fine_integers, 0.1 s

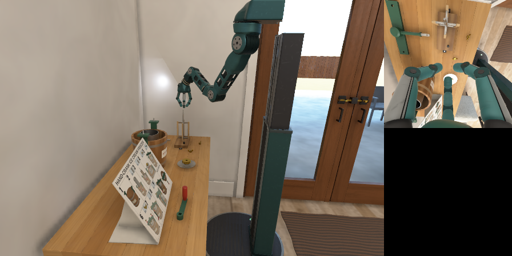R 446 -343 317, 0 0 -100, -94 34 0, 27, tips 0 -22 152, 19 11 152, -19 11 152. Base. Camera 145 1222 710, 14 -93 -33, -99 -16 1
44639,-34266,31715,-18077,25654,19,2670,0,-2206,15238,1852,1069,15216,-1863,1076,15211,0,0,0

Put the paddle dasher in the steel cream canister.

45454,-37672,30844,-17438,26094,25,2708,0,-2251,15256,1867,1105,15228,-1906,1069,15223,21,0,-2
